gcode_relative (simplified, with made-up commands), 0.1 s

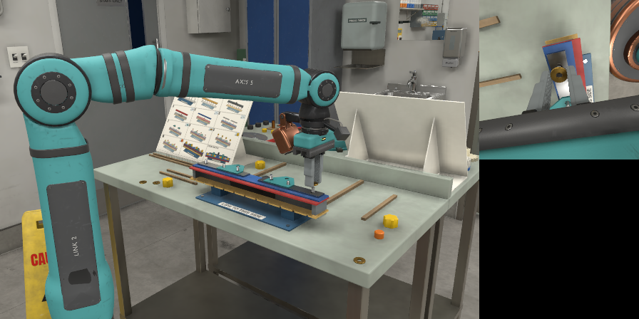R 478 -342 120, 0 0 -100, -97 25 0, 24. Base. Camera -461 -635 477, 85 44 -30, 46 -89 -3

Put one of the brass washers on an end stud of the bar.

G91 G1 X0.0 Y0.1 Z-2.1 A0.0 B0.0 C0.0 S1.2
